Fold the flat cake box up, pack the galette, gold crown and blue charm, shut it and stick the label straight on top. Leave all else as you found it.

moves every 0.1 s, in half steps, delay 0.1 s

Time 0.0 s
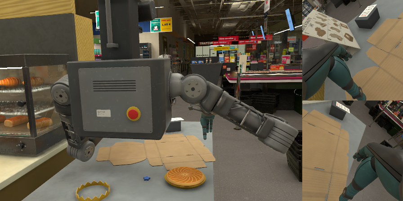C510 R562601558501600500522500597096t515488623i521606624m504606625r487607622e603573457 L464601611501600500477501403096t515512623i521394624m504394625r487393622e410606531

hold
Lt507496501i500497499m500499500
Lt537474501i501491496m500491499r500496499
Lt558443487i503475486m500478495r499487495
Lt552417467i505469479m500461482r497472485
Lt513410453i505469475m500464479r495469480
Lt487436462m500480487
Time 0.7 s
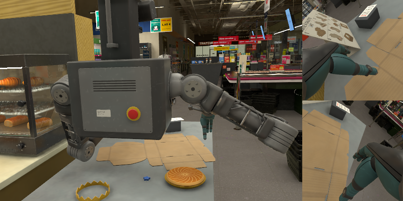C510 R562601558501600500522500597096t515488623i521606624m504606625r487607622e603573457 L464601611501600500477500403067t579447604i525368609m504363616r486373613e410606531

Li501494493m501490492r498488488
Lm501496496
Lt493496499i500499499r500497497
Rt507504501i500503499m500501500 Lt494497500i500500499m500498497
Rt537527501i501509496m500509499r500504499 Lm500497497
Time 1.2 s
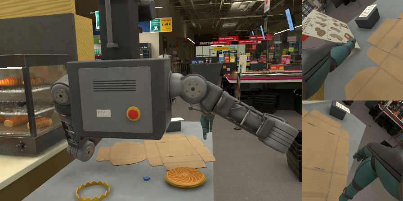C510 R562601558501600500522500597096t515488623i521606624m504606625r487607622e603573457 L464601611501600500477501403030t559398576i526358599m505349605r483355597e410606531

Rt558557487i503525486m500522495r499513495 Li500499498
Rt552583467i505531479m500539482r497528485 Lt499499499m500497497
Rt513589453i505531475m500536479r495531480 Lm500498498
Rt487564462
Ri501506493m501510491r498511489
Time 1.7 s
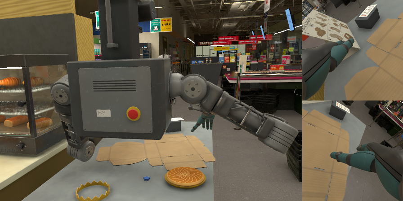C510 R562601558501600500522500597048t577581587i526640601m504647608r484637605e603573457 L464601611501600500477501403030t555396575i527357597m505345601r483355597e410606531

Rt486512494i500501498r499505494
Rt492505499r500503497 Lm500501500
R500496500i500500499 L500496500m500501501
R500484500e500484500 L500484500m500501501e500484500
R500466500t499501498i500501499e500466500 L500466500e500466500
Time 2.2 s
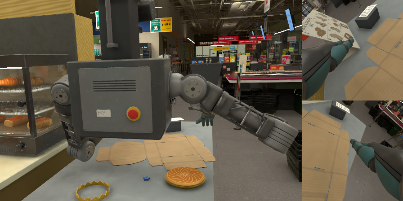C510 R562601558501600500522500597029t556603576i526640601m505653602r482645597e603572457 L464601611501600500477500403030t555396575i527357597m505346601r483355597e410605531

R500452500i500501499e500456500 L500452500e502456501
R500448500t500501499i501504495e500456503 L500450500e502456504
R500452500e500456503 L500452500e502456504
R500458500e500456500 L500458500e500458500
R500460500e500458500 L500458500e500458500
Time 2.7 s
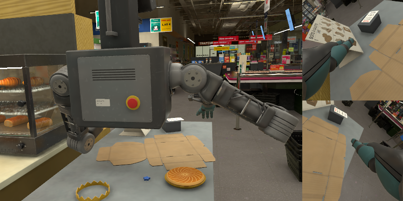C510 R562588558501600500522500597028t556604574i527641600m505653602r482645598e603560457 L464588611501600500477500403030t555396575i527357597m505346602r483355597e411593532

R500460500e500458500 L500460500e500458500
R500458500e500458500 L500458500e500458500
R500460500e500458500 L500460500e498458499
R500470500e498460496 L500470500e496460495
R500486500e498476496 L500486500e498476493
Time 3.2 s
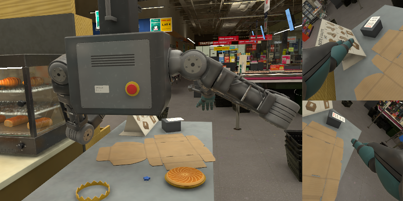C510 R562577558501600500522500597028t556604574i527641600m505653602r482645598e603549457 L464577611501600500477501403030t555396575i527357597m505346602r483355597e411582531

Le498492496
hold
hold
hold
R500498500 B500500506
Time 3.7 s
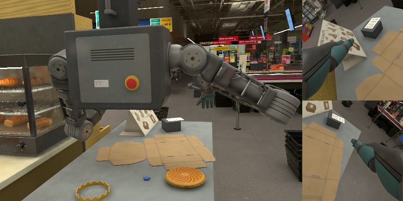C510 R562577558501600500522500597028t556604574i527641600m505653602r482645598e603548457 L464576611501600500477500403030t555396575i527357597m505346602r483355597e410581531

B500500518
B500500534
B500500548
B500500559
B500500567
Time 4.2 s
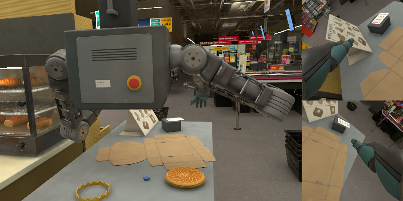C510 R552576567501600500511500599028t556604574i527641600m505653602r482645598e604548475 L449576609501600500488501401030t555396575i527357597m505346602r483355597e403581522

B500500572
B500500573
B500500570
B500500563
B500500554
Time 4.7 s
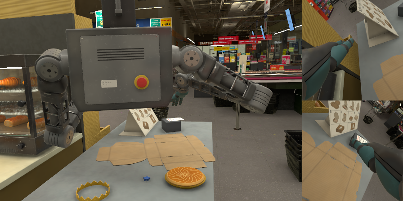C510 R525577585501600500485500599028t556604574i527641600m505653602r482645598e599548509 L414576599501600501514501401030t555396575i527357597m505346602r483355597e393581503

B500500542
B500500527
B500500512
hold
hold
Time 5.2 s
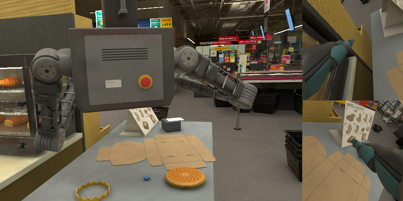C510 R513576591501600500474500597028t556604574i527641600m505653602r482645598e595548521 L401576592501600501525501403030t555396575i527357597m505346602r483355597e391581496

hold
hold
R516516502497490498500 L533514479496514502500e476500485
R532534501494482495500 L567530457492526501500e474504471
R540542500489478494500 L582540446489532502500e491508466
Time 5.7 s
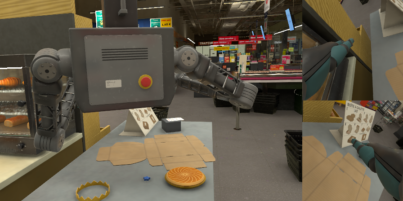C510 R515579591502600499470502595028t556604574i527641600m505653602r483645598e598545518 L405578589500600499519499402030t555396575i527357597m505346602r483355597e388581493

R539540501489478494500 L584540448489532502500
R538538503491478496500 L580538450489532502500
R538540503491478496500 L581538448489532502500
R539540501492476494500 L581538448489532502500
R539540501492476494500 L583536449490532500500
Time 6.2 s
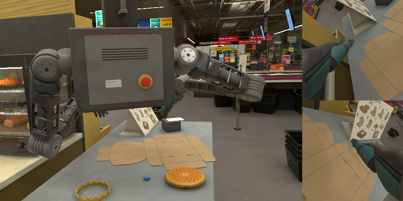C510 R524589591507599491453511587028t556604574i527641600m505653602r483645598e602539515 L425588575496599490492490401030t555396575i527357597m505346602r483355597e389584487

R538540503492478494500 L581536448490532500500
R538540503491478496500 L581536448489532502500e498502496
R537540500491478496500 L580538450489532502500e488496506
R536540502492478494500 L579538451489532502500e499498504
R533544499492480494500 L581538451490532500500e512502504
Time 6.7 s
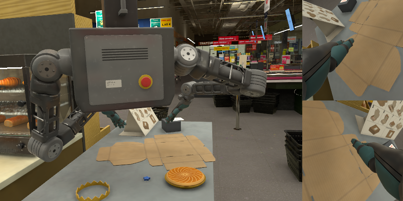C510 R535599591515598485436521574028t556604574i527641600m505653602r483645598e604534514 L446597561490598483464481409030t555396575i527357597m505346602r483355597e390584484

R529548501494484495500 L581540451490532500500e504498515
R519554502495488496500 L567548457492526501500e498498513
R510560500497492498500 L547562467493520502500
R504568498 L527580480
R501566498 L512586491498504499500
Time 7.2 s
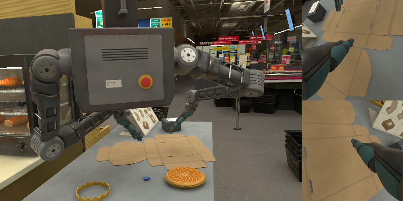C510 R542615591521596482427528563028t556604574i527641600m505653602r483645598e602538517 L465612548482596478441472424030t555396575i527357597m505346602r483355597e392585485

R497542500 L500558497
R499514502 L497522500
R502500501500500500500
hold
R500502500 L500502500
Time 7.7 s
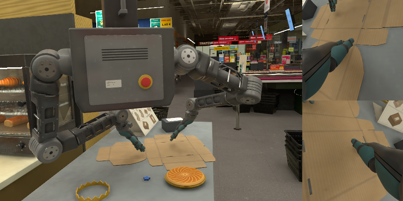C510 R542622591521596482427528563028t556604574i527641600m505653602r483645598e600542516 L466622548483596478441472424030t555396575i527357597m505346602r483355597e391585483

R500514500 L500512500
R500524500 L500524500
R498530499 L498530499
R498530499 L498530499
R500518500 L500518500
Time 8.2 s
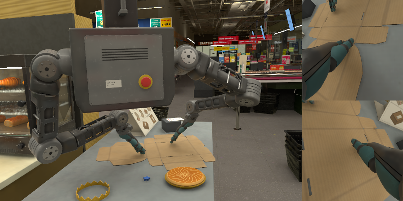C510 R542626591521596482427528563028t556604574i527641600m505653602r483645598e599545516 L466626547483596478441472424030t555396575i527357597m505346602r483355597e391585482

hold
R501504498m500499501 Lm500502502
hold
R498504499 L494504501m500503503
R486506505498494499500 L472506514
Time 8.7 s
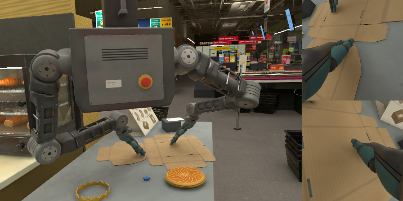C510 R542629591520596483427527563029t556604574i527641600m504654601r483645598e598546516 L466628548484597480441474424030t555396575i527357597m504345600r483355597e390585481

R473508513498490499500m500498502 L446506529496502502500
R463506513498488499500m501498503 L429506532496504502500m498503504
R462504504497488498500 L428506526m497503504
R465504497497488498500m502497504 L434504518496502502500
R463504493497488498500 L436504515m497505506
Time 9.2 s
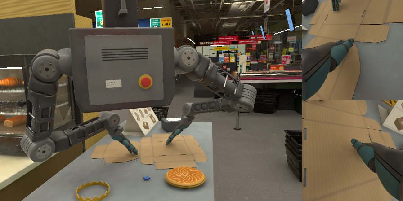C510 R536629594521597485423526558029t556604574i527641600m503655600r483645598e594551519 L454629554484597480439474425031t555396575i527357597m506344599r483355597e383583482

R462504491497488498500m503497504 L435504514498502503500m497506507
R463506490497488498500m504497504 L435504514m497506507
R467506488497488498500 L435504514495502504500m498506507
R470504487497486498500m504497503 L436504515495502504500m498506507
R474504485497484498500 L440504517496504502500m498507507
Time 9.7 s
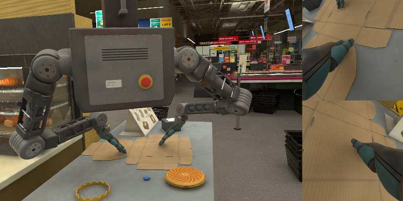C510 R527629593522597487417526550029t556604574i527641600m503655600r483645598e590555521 L438629559483597481437475427030t555396575i527357597m504345600r483355597e373579481

R477504481497480498500m503497503 L442504517496504502500m498507507
R483504475497480498500m503495505 L447506518495504504500m498506507
R487504473498480496500 L451506519495504504500
R490504470498480496500m502494506 L458506513495504504500
R491504468498482496500 L464506505m498505505
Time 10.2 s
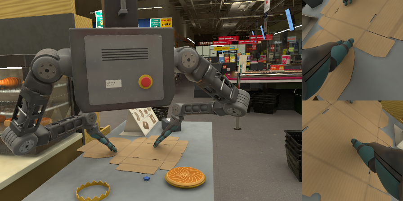C510 R521629590524597491411526536029t556604574i527641600m505654600r483645598e589556522 L424629565483597482434475430030t555396575i527357597m504346602r483355597e367575482

R495504476497488498500m502494506 L477506501496502505500m499504505
R500506487m501494506
Lm499505505
Rm501494507 Lm498507507
R502506491496498495500 L495506496m498506506
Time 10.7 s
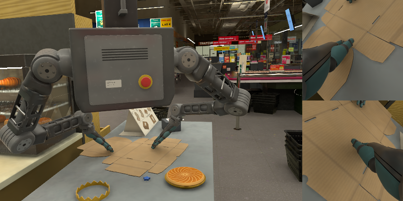C510 R519629586524597493408525529028t556604574i527641600m505653602r483645598e590555522 L420629566482597482432475431030t555396575i527357597m505346601r483355597e365574482

R497504480496492495500 L484506501m498506506
R489506467498486496500m502495506 L474506505495502504500m498506506
R487506460498484496500 L469506505
R487506460498482496500 L473506503496502502500m498506506
R491506458496482495500 L478506499496504502500m498506506
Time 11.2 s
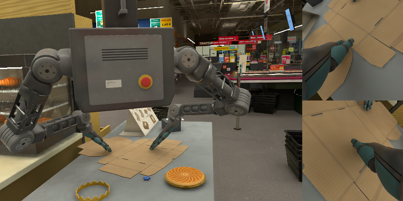C510 R516629581525597495406526521028t556604574i527641600m504654602r483645598e591555521 L415629568482597483431475432029t555396575i527357597m505347602r483355597e363573483

R492506457496482495500 L481506496495504504500m498506506
R495506454498480496500 L485506494495504504500m498506506
R495506454498482496500 L490506493
R498506466496488495500 L495506494495502504500m498505506
Rm504494506 Lm498505505
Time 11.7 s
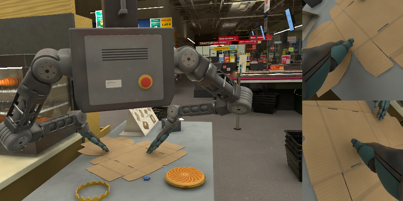C510 R514629573526597499404526507028t556604574i527641600m503654602r483645598e592553520 L412629568481597483428475435029t555396575i527357597m504348603r483355597e361572483

Rm505494506 Lm499506506
R505506494498498496500 Lm499505505
hold
Rm505495506 Lm499505506
R505502494 L498504493m499505506
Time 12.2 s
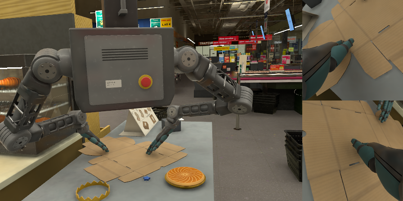C510 R513629571525597499403525506028t556604574i527641600m504653602r483645598e592553520 L412629568481597483428475436029t555396575i527357597m504348603r483355597e361572483

R505488494 L499488494m499504505
R503472500499496494500 L496472492
R503462537500486493500m501496504 L489462477495498506500m499504504
R498462576502476491500m497503497 L481460458494498508500m501497497
R497468595503470490500m496504495 L476468445491498508500m501496495
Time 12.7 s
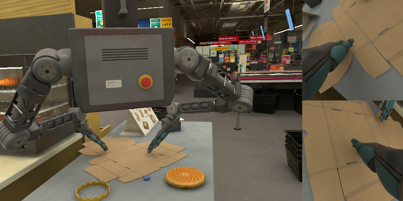C510 R514624573528596500404528501026t556604574i527641600m508648608r483645598e592552522 L411624565479596481429472436027t555396575i527357597m503351608r483355597e359570482

R498476596504468491500m497505495 L475476439491500508500m501495495
R501484596504468491500 L476484435491500508500
R503490597504468491500 L476488435491498508500
R500490600504468491500 L473490435491498508500
R500490600506468489500 L473490435491500508500
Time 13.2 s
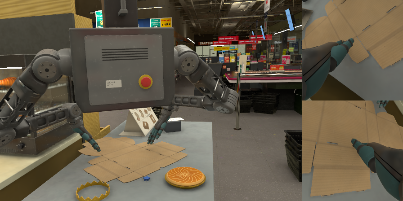C510 R515618602535593513411537473028t556604574i527641600m505654602r483645598e576557542 L403617547471592474433461437030t555396575i527357597m504346602r483355597e349563470

R502492598506468489500 L475490437491500508500
R500492597504468491500 L475490437491498508500
R502492598504468491500 L475494439491498508500
R500492597506468489500 L479502447492498507500
R500502587504470491500 L490520470495500504500
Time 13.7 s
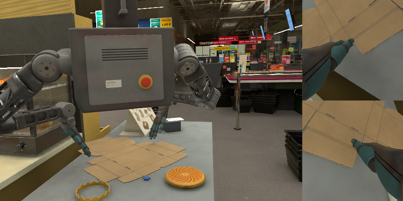C510 R516616627537589526425545452028t556604574i527641600m505654602r483645598e563555556 L396615532465588468436452440030t555396575i527357597m504346602r483355597e343556463

R499514572503476492500 L500534493
R499528542504486495500 L506534502
R497536510 L505524504
R498536493 L503520500
R498528493 L502518501
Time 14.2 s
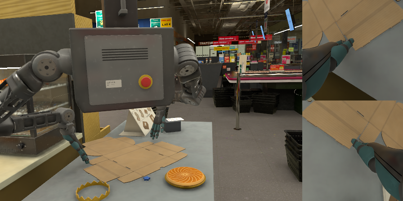C510 R516621642537587534437550441028t556604574i527641600m505654602r483645598e548552564 L396622528464587466437450441030t555396575i527357597m504347602r483355597e344556461

R497514500 Lm500503503
Rm499497503
hold
Rm497497502 Lm499499498
R501506496m496500499 L500504497m499498497
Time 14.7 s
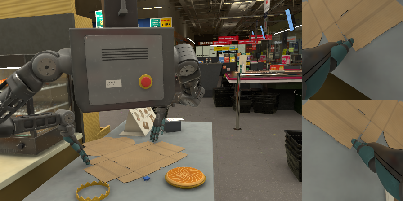C510 R515623641535587534436549440028t556604574i527641600m506653602r483645598e548552565 L396623529465588467436452440029t555396575i527357597m505348604r483355597e344556460

R500502490 L506502502m499498497
R497498480m496500500 L512498507
R493498480 L517498510m499499498
R489500482 L516498512m499500499
R484500485 L510500510m500500499
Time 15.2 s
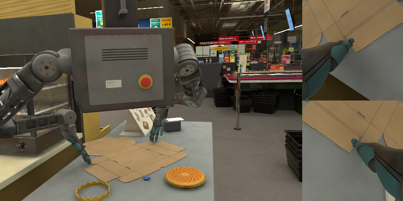C510 R514622638536587534437550441027t556604574i527641600m502651604r483645598e551553563 L398622530464587466437451440028t555396575i527357597m503349603r483355597e346559463

R485504484m501503496 Lm500497498
R488506486m501506494 Lm500495496
Rm500509491
R494508491m500511489 L501504498m499493493
Rm500510490 Lm499492492
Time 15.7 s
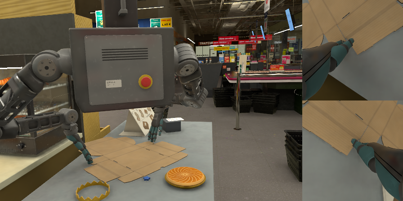C510 R512622637536587534436550441024t556604574i527641600m504646610r483645598e551554562 L399622532464587467437451440026t555396575i527357597m505353608r483355597e346559463

R496510492497500500500m500511489 L500506497497502500500m499491491
R501520498490500507500m500511488 L493516490506502492500
R509528504482498517500 L486526485516500482500m499490489
R508530503477498521500m500511486 L488526483520500480500m499488485
R504524501476500522500m501512485 L493520490521500478500m499489486
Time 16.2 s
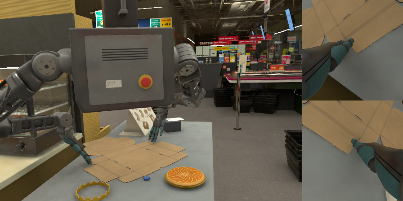C510 R514625638528592526432538437026t556604574i527641600m503648608r483645598e548553564 L397625530472593474432462437028t555396575i527357597m504349605r483355597e343555458

R498512499478500523500m502512484 L498508496521500478500m500490486
R494498495480498520500m502512483 L502494501520500480500m500491488
R486480492489498512500 L508476509512502487500m501490486
R486466492499500502500m501508488 L510466513502502497500m501496494
R490462487504500495500m500506489 L515462516498500503500m501496494
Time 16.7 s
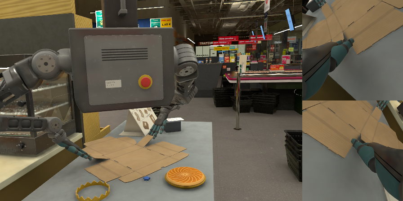C510 R512624637513598512428518433030t556604574i527641600m505658597r483645598e541550568 L398624530487598488428482433031t555396575i527357597m504343597r483355597e338544451

R488462483504500495500m500506490 L518462516496500505500
R482464481505500496500m500504492 L517462518494500505500m500497495
R480466483506500495500m500502495 L517464518494500505500
R490478490m499501497 L512478511m500499497
R498492496m499500498 Lm500499497
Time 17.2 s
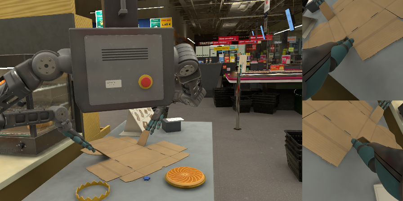C510 R508615633518597517429525434032t556604574i527641600m505660594r483645598e549552564 L402615534482597484429476434031t555396575i527357597m504343597r483355597e340549456

Rm499500498 Lm500499497
Rm500500497 Lm500500497
Lm500500498
Rm500501495 Lm500500496
Rm500497501 Lm500497494
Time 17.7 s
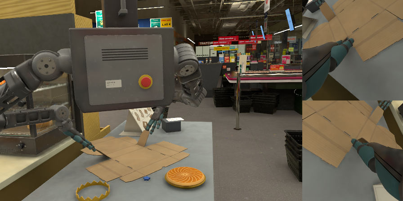C510 R509615633518597517429525434031t556604574i527641600m504658594r483645598e549552564 L402615534482597484429476434031t555396575i527357597m504345598r483355597e340549456

Rm500498502 Lm500499497
Rm500498503 Lm500499499
Rm500500502 Lm500500501
Rm500500502 Lm500500501
Rm500499503 Lm500500502
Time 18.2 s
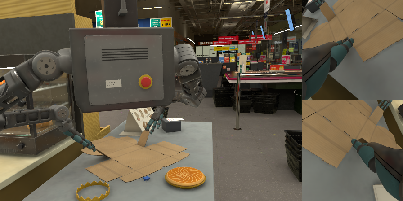C510 R508615633518597517429524434030t556604574i527641600m504656596r483645598e549552564 L402615534482597484429476434031t555396575i527357597m504344596r483355597e340549456

R490498487499500502500 L502500501m500501502
R470494460495502504500m500499502
R452496437m500499502 L503498502m500501501
R440502430502502497500 L503498502m500501501
R436512435509500492500m500501499 L505498504m500501502
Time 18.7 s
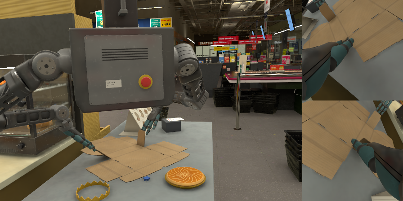C510 R499614622518597516428523435029t556604574i527641600m504654601r483645598e552557559 L403614535483597484429476434030t555396575i527357597m504346600r483355597e340550456

R437526441510500490500m500499501 L503498502500502500500m500501502
R449534452510500490500 L503498502m500500502
R465538467 L503500502m500500502
R480538480i500502497 L510496510
R488536489500500500500i500500499m500501500 L520488520m500499499
